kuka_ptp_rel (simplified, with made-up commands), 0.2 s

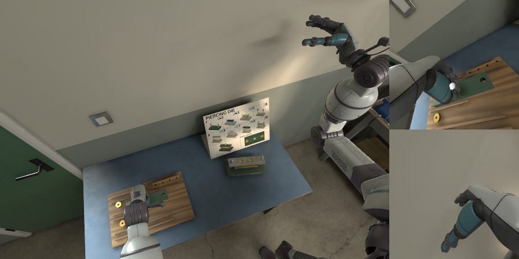R joints 65 39 16 128 23 -91 100, 624 -469 741, 93 36 0, 36 -93 6, 119, tips 21 -14 152, 30 130 154, 6 130 155. L joints 69 54 -53 92 61 -61 15, 793 334 139, -1 0 -100, -96 29 1, 13, tips 22 -41 153, 34 -76 155, 8 -73 154. Torso joints 529. Base. Camera 418 318 1156, 41 -37 -83, -71 -71 -3

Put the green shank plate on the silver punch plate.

R: PTP_REL {A1 0.17, A2 0.05, A3 0.00, A4 0.01, A5 0.06, A6 -0.07, A7 0.02}
L: PTP_REL {A1 0.44, A2 -0.36, A3 -0.08, A4 2.93, A5 -1.00, A6 -1.69, A7 2.32}
L: GRIP(0.3)
